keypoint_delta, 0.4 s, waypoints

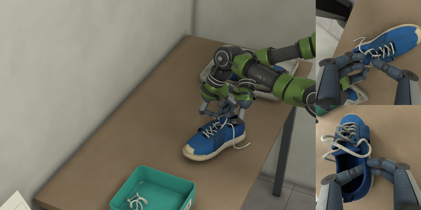R 222 1159 1479, -57 75 -33, -48 1 88, 1, tips 0 -11 128, 12 5 130, -12 9 132. L 204 1079 1414, 27 96 5, -96 27 -8, 14, tips 0 16 130, 12 -15 131, -12 -15 131. Base. Camera 1213, -1 59 81, 100 1 0

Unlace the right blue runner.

R506508500495498504499497496t500515490i500490493m500485490 L525509513486501487478508471t500500500i500500500m500501500 B500500500
